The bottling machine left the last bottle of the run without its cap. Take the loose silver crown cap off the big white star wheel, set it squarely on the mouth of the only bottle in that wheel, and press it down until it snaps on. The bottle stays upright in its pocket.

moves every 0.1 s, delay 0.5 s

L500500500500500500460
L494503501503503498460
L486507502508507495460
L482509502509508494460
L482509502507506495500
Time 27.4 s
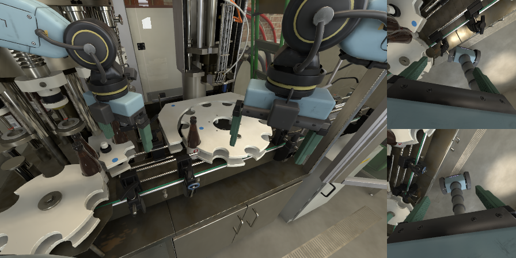C538 R538560305500600500592500460110e601513268 L462569322500600501592501462110e396493294

L483509503505504497500
L484509504504504497500e477539487
L484510504505505497500e482529483
L487511515507507496500
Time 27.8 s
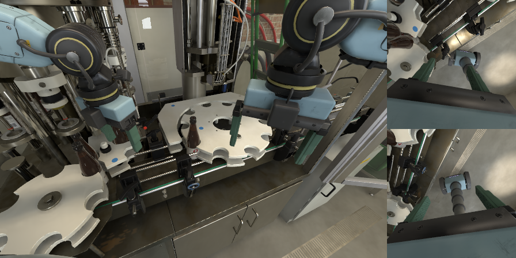C538 R538560305500600500592500460110e601513268 L457572323506599509589499454063e386502289

L491512529509509494500
L503507531509508494500
L517500524508506495500
L525497519507506496500
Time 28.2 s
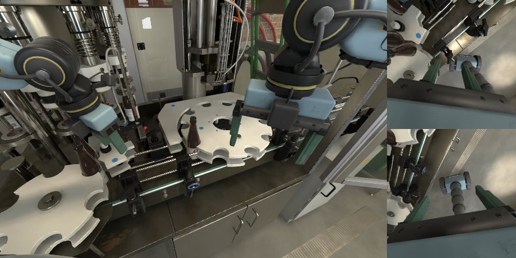C538 R538560305500600500592500460110e601513267 L450575324512598515586497449052e377515285

L527495518507505496500e509575533
L531494519507505495500e521582536
L536494519508507494500e530563534
L541494519507506496500e537545536
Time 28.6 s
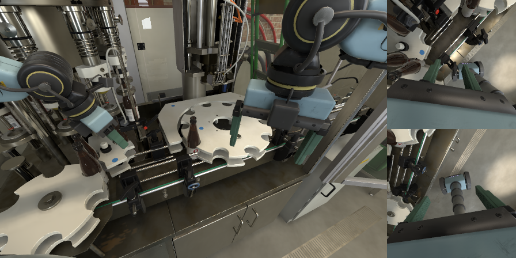C538 R538560305500600500592500460110e601513268 L451579336524594526578498438052e374525283

L546495519503503498500e549538542
L549495520
L551497520
L551498519501500500500e550502531
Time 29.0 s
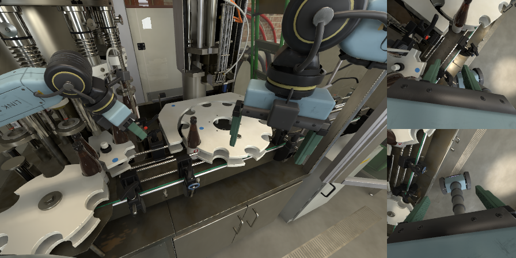C538 R538560305500600500592500460110e601513268 L462577343532589532573499432052e379549294

L551500519e545497525
L550502519
L550505520
L549507521
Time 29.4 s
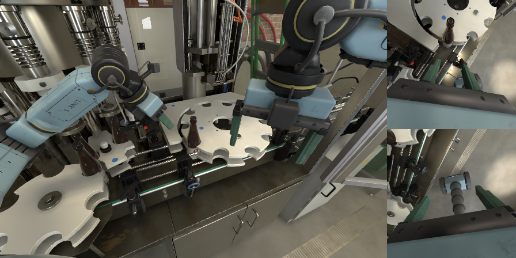C538 R538560305500600500592500460110e601513267 L482574352536587535570499429052e399566312

L548510521
L547513521
L545516522
L543521523e541503499
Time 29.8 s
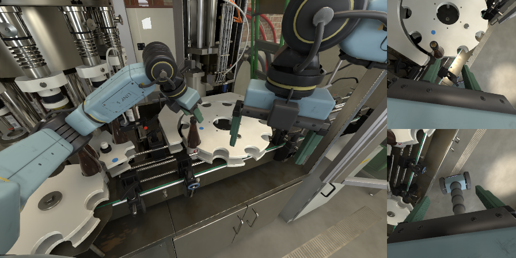C538 R538560305500600500592500460110e601513268 L507575362535587535570500429052e427566326

L541525523
L539529523501500500500
L535533524
L529537522
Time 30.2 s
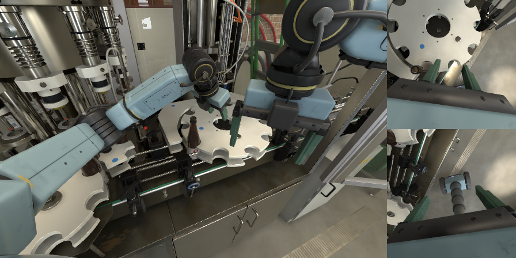C538 R538560305500600500592500460110e601513268 L529580372535587535570500429052e447565329

L522539519
L514535515e520499493
L507528509
L502520505
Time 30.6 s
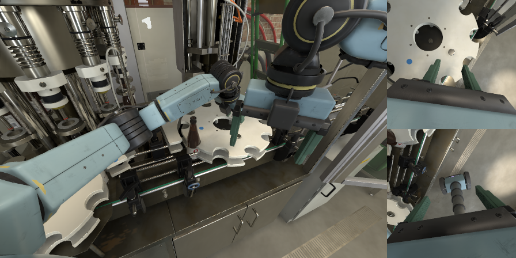C538 R538560305500600500592500460110e601513268 L544590381535587535570501429052e461565328

L500513501
hold
L499502501
hold
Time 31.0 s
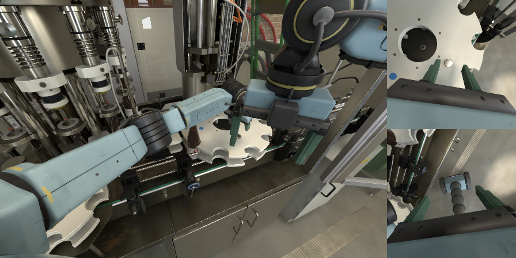C538 R537560305500600500592500460110e601513268 L553606389535587535570501429052e475564324

L500501500
hold
hold
L502505503
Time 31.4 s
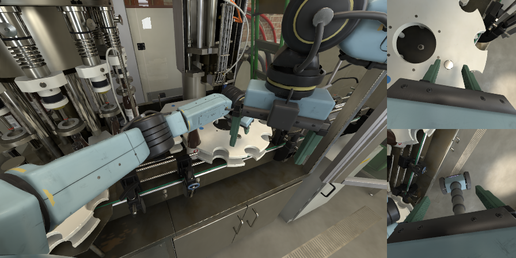C538 R538560305500600500592500460110e601514268 L554610389535587535570500429052e476565323

L503509506
L502511504
L501511501
L499512501
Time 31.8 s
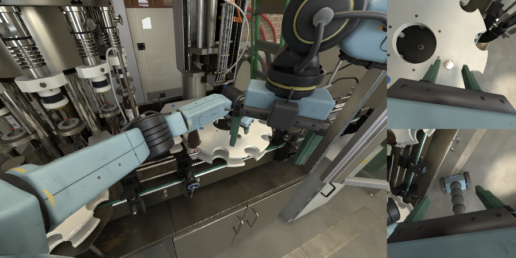C538 R538560305500600500592500460110e601514268 L554610389535587535570500429052e476565323

L500511501
L500511500
L501510499
L500507499
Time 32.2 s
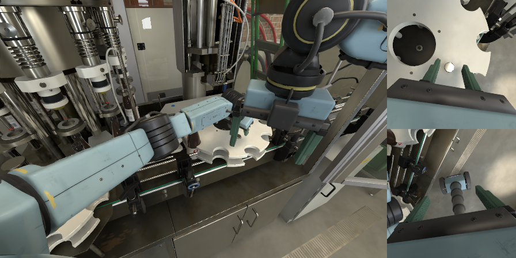C538 R538560305500600500592500460110e601514268 L554615391535587535570500429052e479565321

L500504500
hold
hold
L499499500500500500471
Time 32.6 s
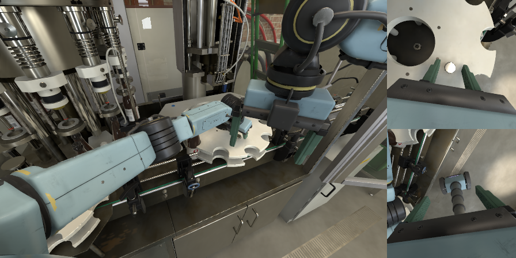C538 R538560305500600500592500460110e601513268 L554619391535587535570500429052e481566320

hold
hold
hold
hold
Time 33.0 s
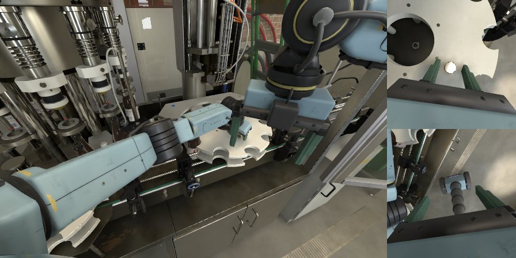C538 R538560305500600500592500460110e601513268 L555621391535587535570500429052e481567320

L501500500
L501500500500500500493
L500500500500500500504
hold
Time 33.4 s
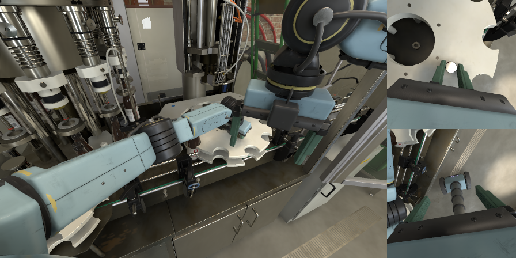C538 R538560305500600500592500460110e601514268 L554620391535587535570500429028e481567320

hold
hold
hold
hold
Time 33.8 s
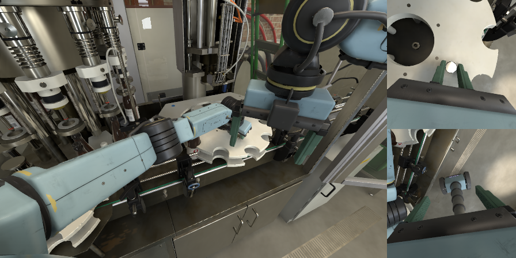C538 R538560305500600500592500460110e601514268 L555620391535587535570500429028e481567320

L500493500
L499484500
L497472500
L494464499
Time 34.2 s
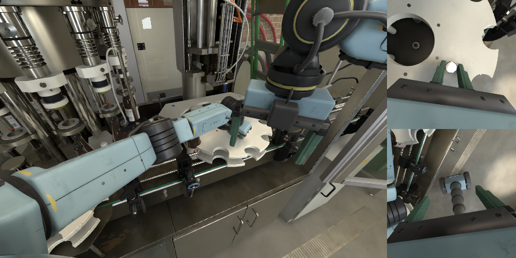C538 R538560305500600500592500460110e601514268 L554620391535587535570500429028e481567320

L488459498
L483457497
L478458497
L474460496
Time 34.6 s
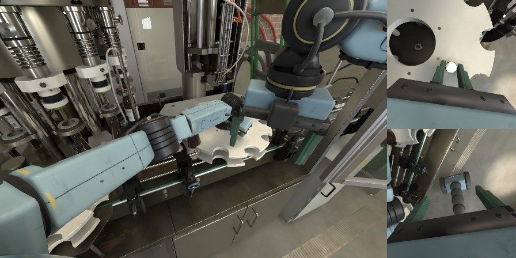C538 R538560305500600500592500460110e601514268 L554615391535587535570500429028e479566321

L469466495e469496508
L464470494
L460476493499500500500
L456479493
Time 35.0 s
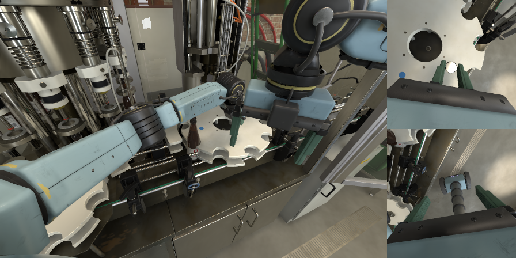C538 R538560305500600500592500460110e601514268 L548597389536586536570501429028e470561326

L454487492
L455493493
L458498493
L462501494e466506492
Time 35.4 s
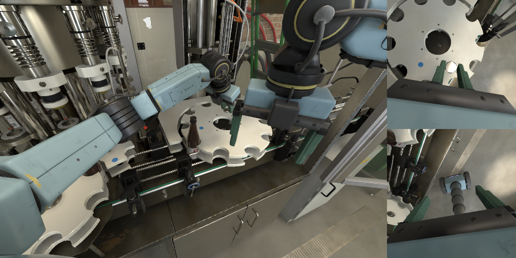C538 R538560305500600500592500460110e601513268 L531580386536586536570501429028e452558330

L470503495e473506492
L479503497e481504494
L490502498
hold
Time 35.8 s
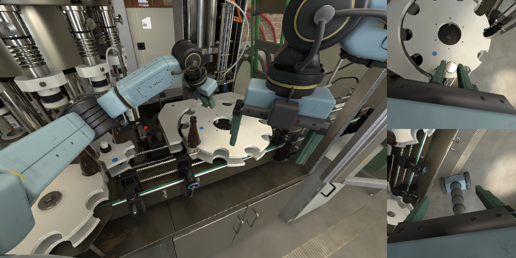C538 R538560305500600500592500460110e601513268 L514576383536586536570500429028e437558330

hold
L500500501
hold
hold
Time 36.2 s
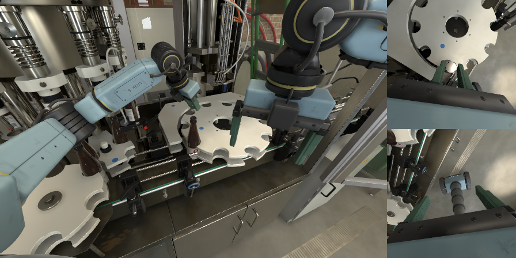C538 R538560305500600500592500460110e601513268 L502577381536586535570500429028e424561327

hold
hold
hold
L500506500
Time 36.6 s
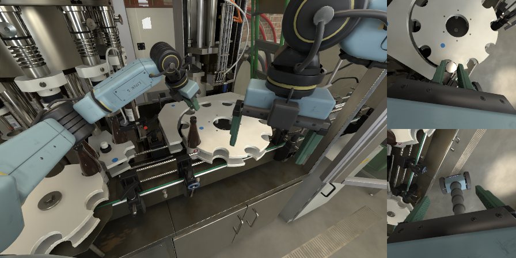C538 R538560305500600500592500460110e601513268 L502577381535587535570500429028e424560327

L500513501
L500517501
L500516501
L500514500
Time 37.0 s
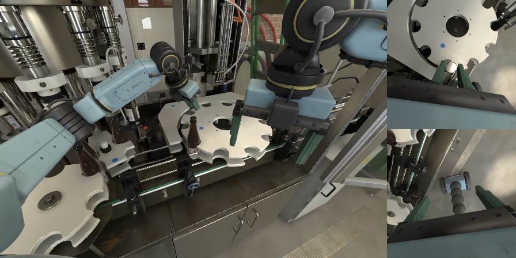C538 R538560305500600500592500460110e601513268 L502577381535587535570500429028e424560327

L500510500
L500507500
L500505500
L500503500
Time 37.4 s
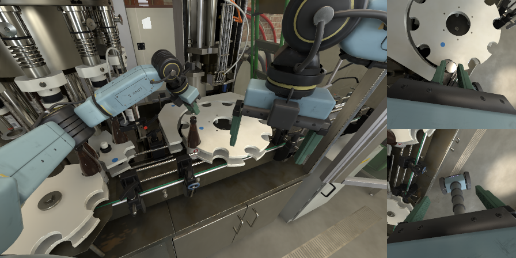C538 R538560305500600500592500460110e601513268 L502583382535587535570500429028e424562326

L500502500
L500503499
L500503500
L500505500
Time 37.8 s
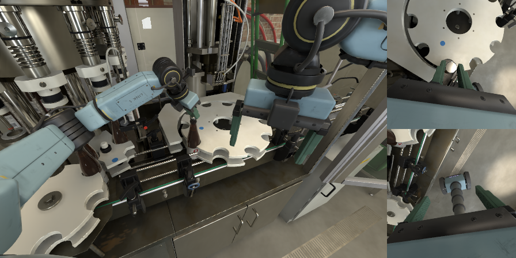C538 R538560305500600500592500460110e601513268 L502587382535587535570500429028e423564325

L500506500499500500500
hold
hold
L500502500
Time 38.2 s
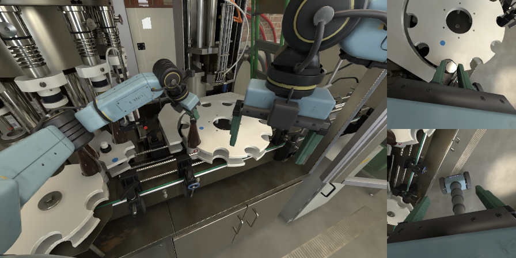C538 R538560305500600500592500460110e601513268 L502588382535586536570501429028e423565325

L500499500
L499498500
L499498501
hold
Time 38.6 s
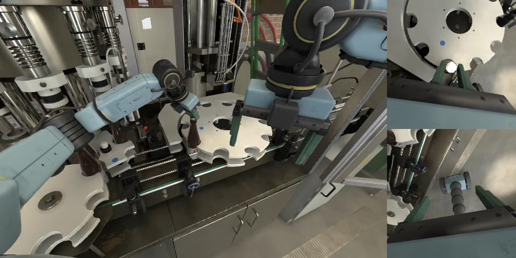C538 R538560305500600500592500460110e601513268 L502588382536586536570501429028e423565325

L500502500
L500503500
L500504500
L500503500
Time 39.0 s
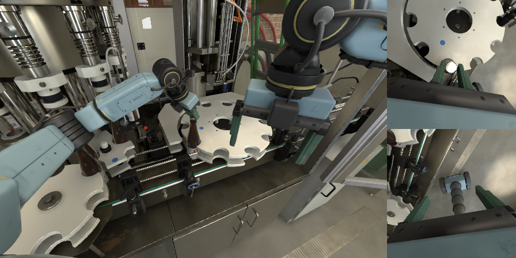C538 R538560305500600500592500460110e601513268 L501587382535587535570500429028e423565325

L500503500
L500503500
hold
hold
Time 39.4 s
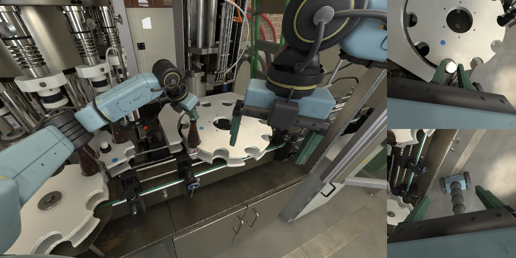C538 R538560305500600500592500460110e601513268 L501588382536587535570500429028e423565325

L500503500500500500512
hold
hold
hold
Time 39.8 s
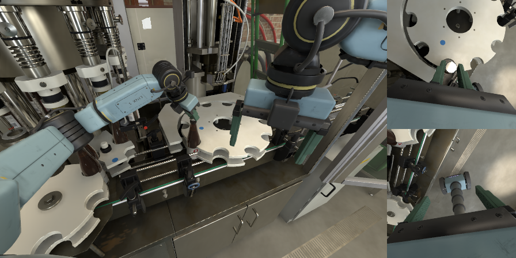C538 R538560305500600500592500460110e601513268 L502589382536586535570500429028e422565325

L500497499497498503500
L499492499491495507500
L499491500488493510494
L499494499487493511500
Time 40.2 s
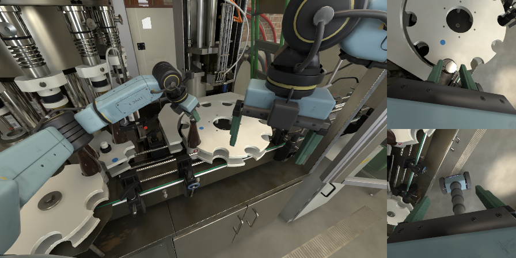C538 R538560305500600500592500460110e601513268 L501589382536586535570500429040e422566324

L499497498487493511488
L499499499487492511500e527478509
L499501500487492511490e525472508
L499501500487493511500e527473506
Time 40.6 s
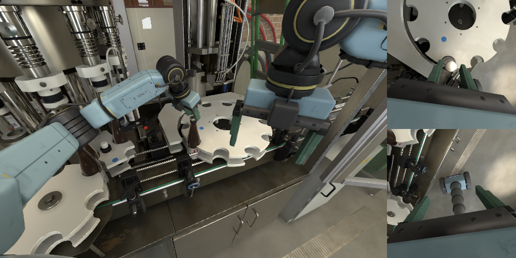C538 R538560305500600500592500460110e601513268 L501587382526593527575499434038e429561328

L499500500490494508500
L499499500496497504500
hold
hold
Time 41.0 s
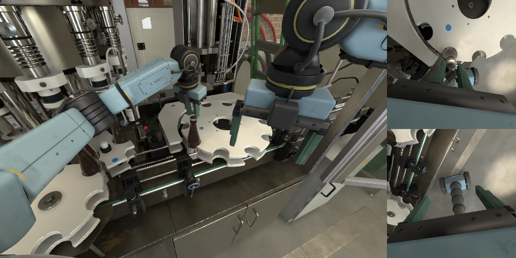C538 R538560305500600500592500460110e601513268 L501587381510599511581498442020e438555331

L500500500500500500484
hold
hold
hold
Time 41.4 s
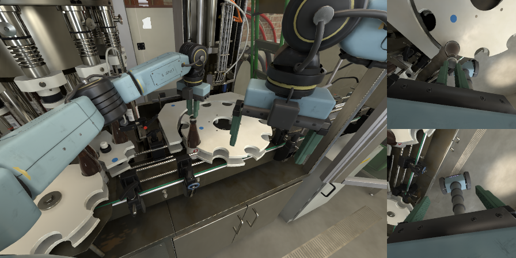C538 R538560305500600500592500460110e601513268 L501587381500600500585500447016e447548332

hold
hold
L502504500
L502508500
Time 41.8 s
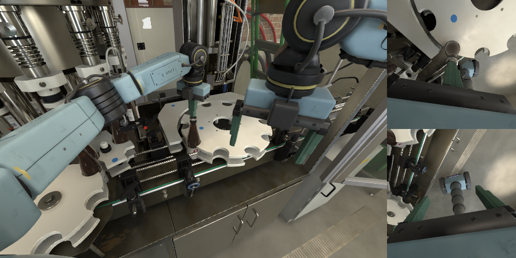C538 R538560305500600500592500460110e601513268 L501587381500600500585500447000e447548332

L501511500
L500513500
L500517500
L500522500
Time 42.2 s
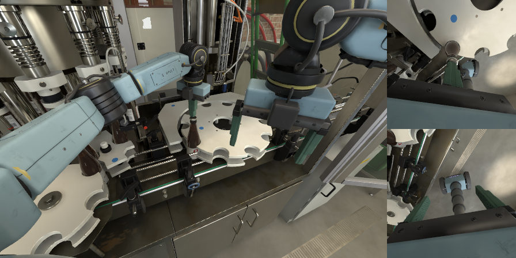C538 R538560305500600500592500460110e601513268 L501587381500600500585500447000e447548332

L500526500
L500530500
L500532500
L501502504500500500510
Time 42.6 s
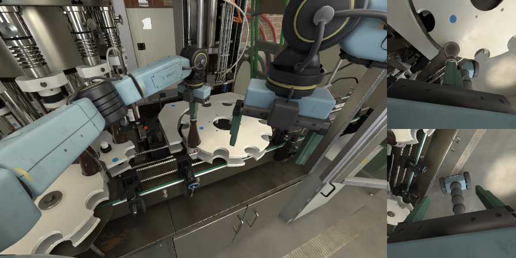C538 R538560306500600500592500460110e601513268 L501589382501600501585500447000e447549333

L501502504499500500505
hold
hold
hold
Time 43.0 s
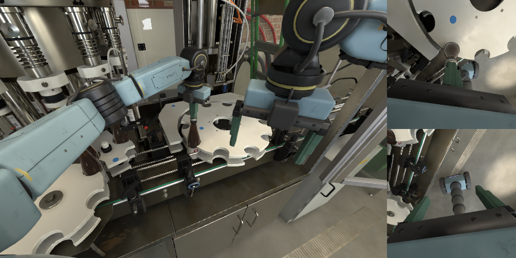C538 R538560306500600501592500460110e601514269 L502589382501600502585500448000e447549333

hold
hold
hold
L497500498500500501500
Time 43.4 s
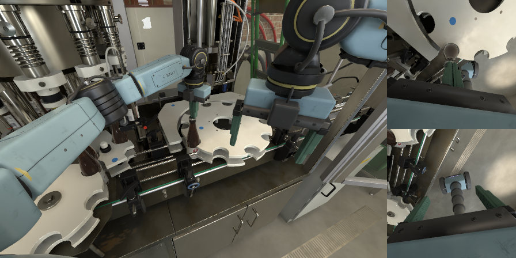C538 R538560305500600500592500460110e601513268 L502589382501600501585500447000e447549333

L496498498499500502540
L498497499
hold
hold
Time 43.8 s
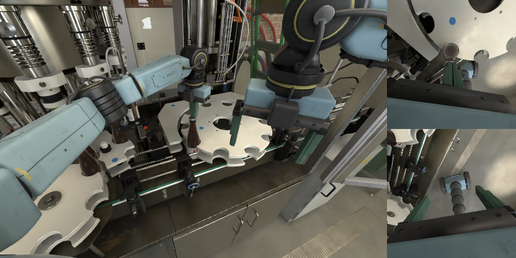C538 R538560305500600500592500460110e601513268 L502589382501600501585500447000e447548332

hold
hold
L500501500
L500506500
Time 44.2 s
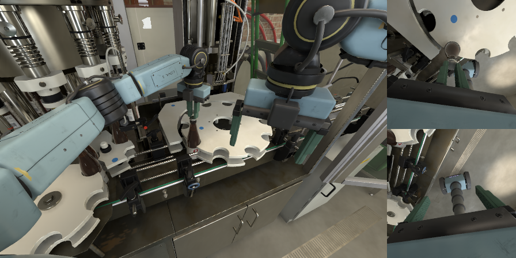C538 R538560305500600500592500460110e601513267 L501588381500600500585500447024e447548332

L499510500
L499508500
hold
hold
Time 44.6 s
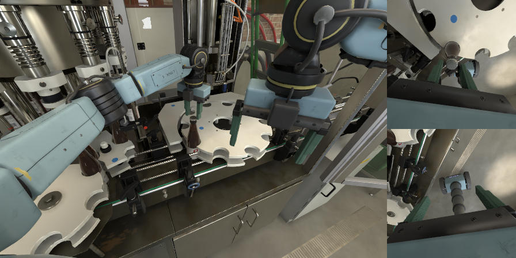C538 R538560305500600500592500460110e601513268 L501588381500600500585500447040e447548332

L500499500500500500483
hold
hold
hold
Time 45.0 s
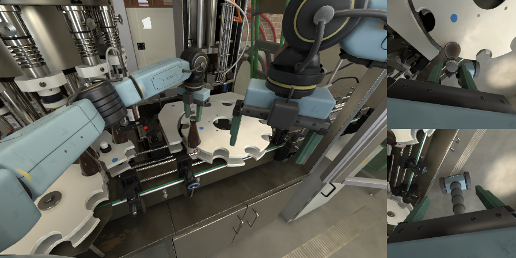C538 R538560305500600500592500460110e601513268 L501591381499600500585501447040e447549332

hold
L500498500
L500497500500500500490
hold
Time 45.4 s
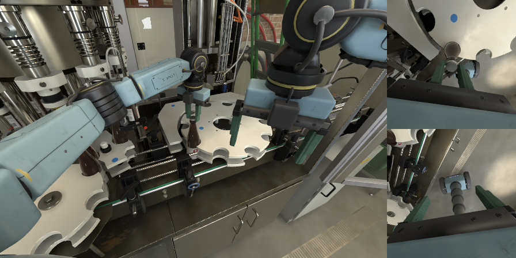C538 R538560305500600500592500460110e601513268 L501591381499600500585501447030e447549332

L501496500
hold
hold
hold
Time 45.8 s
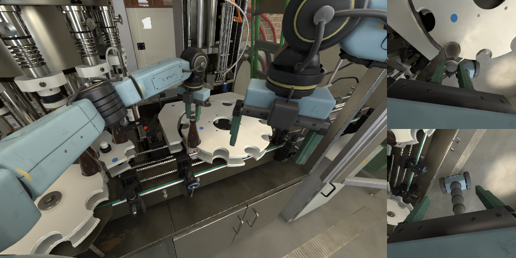C538 R538560305500600500592500460110e601513267 L501591381499600500585501447030e447549332

hold
hold
hold
L500500500
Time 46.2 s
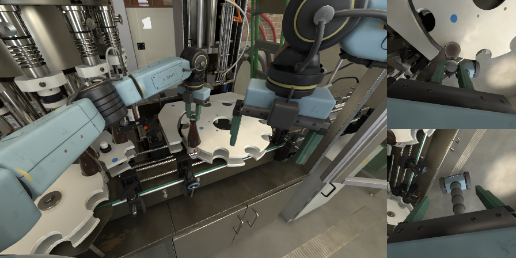C538 R538560305500600500592500460110e601513268 L501590381499600500585501447030e447549332

L499502501500500500510
hold
hold
hold
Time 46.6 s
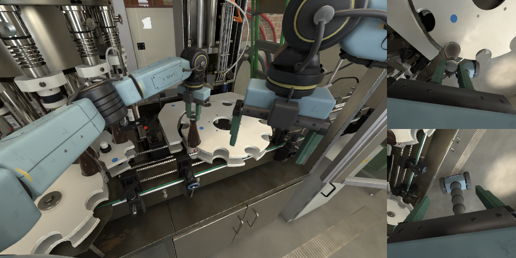C538 R538560305500600500592500460110e601513267 L501590381499600500585501447030e447549332

L500500500500500500537
L500494499
L500487498
L498478496e495484501
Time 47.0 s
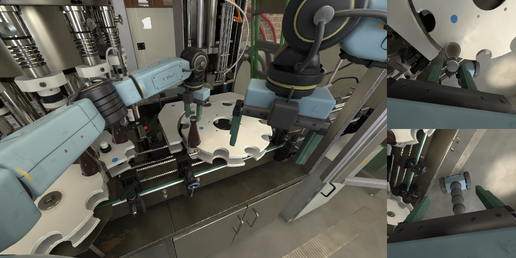C538 R538560305500600500592500460110e601513268 L501591382500600500585500447040e447549332

L496470493e490475501
Re500500500 L494466488e486474500
L492468482e483476499
R500500500 L490471478e478475497
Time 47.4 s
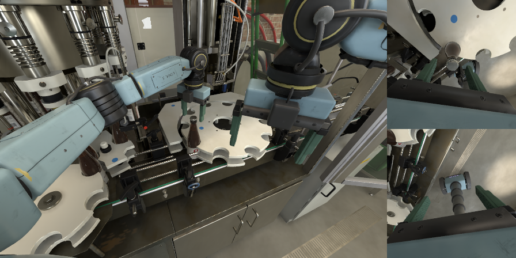C538 R538560305500600500592500460110e601513268 L501588381500600500585500447077e447548332

L489477475e477480496
L490484478e480486496
L492490483e485487496
L496495490
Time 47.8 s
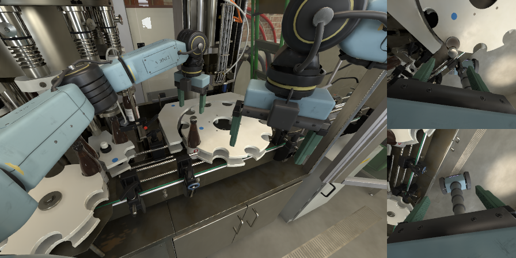C538 R538560305500600500592500460110e601513268 L499576377500600501585501447077e443540333

hold
hold
hold
hold
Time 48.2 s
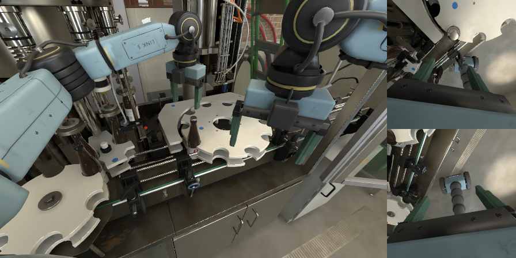C538 R538560305500600500592500460110e601514268 L495567367500600501585501447077e434531331

hold
L500500500
hold
hold
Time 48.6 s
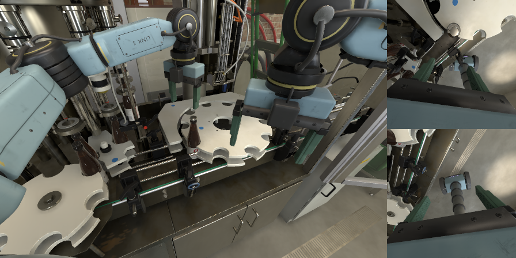C538 R538560305500600500592500460110e601513268 L494566365500600500585500447077e431529330

hold
hold
hold
hold
